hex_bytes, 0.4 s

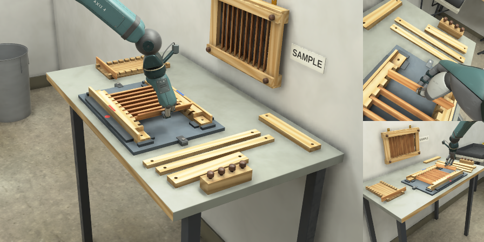R -38 699 1434, -5 82 57, 41 54 -74, 3, tips 14 38 124, 21 55 126, 4 56 125. Base. Camera 763, 1 46 89, 100 -1 0

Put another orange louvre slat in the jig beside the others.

7E37DB86B7FD810818FFF800800800800800800800800800800800800
